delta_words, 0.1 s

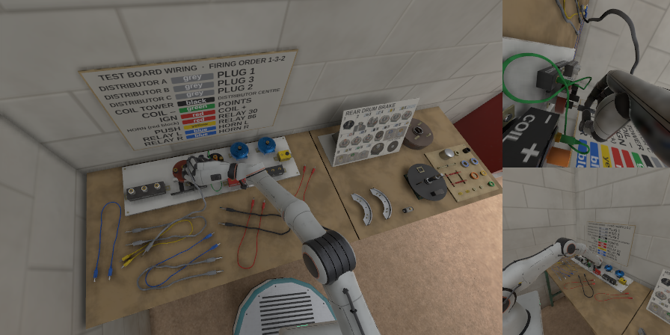R -161 867 438, -66 32 69, -75 -13 -65, 0, tips 22 53 155, 26 80 156, 9 64 89, -14 61 80, -31 59 73. Base. Camera 989, 10 89 44, 99 -11 0

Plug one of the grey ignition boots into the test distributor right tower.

R right 1 down 7 open 1t505521489i504480489r500500500l501500500 B500500500
